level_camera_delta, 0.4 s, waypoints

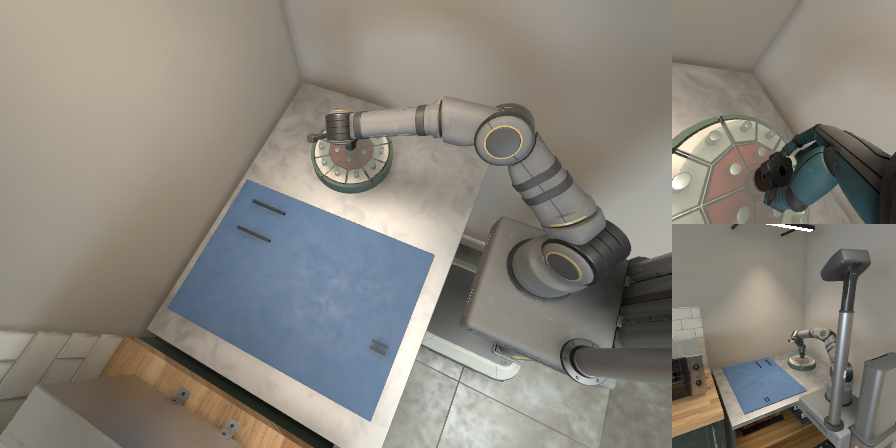R -43 750 545, 0 100 0, 18 0 98, 24, tips 7 14 104, 17 62 106, 5 38 53. Base. Camera 855, -10 93 36, 99 10 0

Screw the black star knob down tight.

R500498500500501500514t503490500i499512500m500499504 B500500500
